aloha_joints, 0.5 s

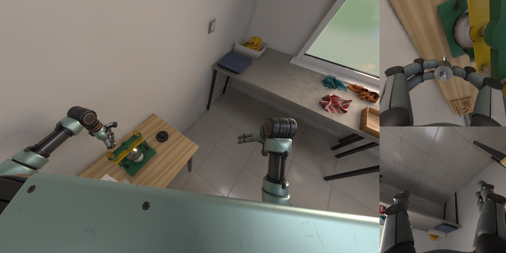R joints 0 7 127 1 -110 -89, 436 -283 264, 27 -11 -96, 1 99 -12, 126, tips 0 -75 146, 12 74 147, -12 74 147. L joints -13 60 104 58 -84 46, 374 478 197, 0 1 -100, -83 -56 0, 24, tips 0 24 129, 12 -16 131, -12 -18 131. Torso joints 895. Base. Camera 121 11 842, 53 6 -85, 12 -99 0
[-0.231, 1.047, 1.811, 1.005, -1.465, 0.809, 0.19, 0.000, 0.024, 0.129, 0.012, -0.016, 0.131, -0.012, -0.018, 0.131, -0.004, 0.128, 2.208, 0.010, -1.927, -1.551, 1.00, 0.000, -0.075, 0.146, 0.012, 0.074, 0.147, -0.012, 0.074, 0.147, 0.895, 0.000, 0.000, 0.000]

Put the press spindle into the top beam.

[-0.222, 1.226, 2.018, 1.170, -1.517, 1.715, 0.07, 0.000, 0.016, 0.126, 0.012, -0.008, 0.127, -0.012, -0.008, 0.126, -0.004, 0.130, 2.209, 0.012, -1.927, -1.550, 1.00, 0.000, -0.075, 0.146, 0.012, 0.074, 0.147, -0.012, 0.074, 0.147, 0.895, 0.000, 0.000, 0.000]
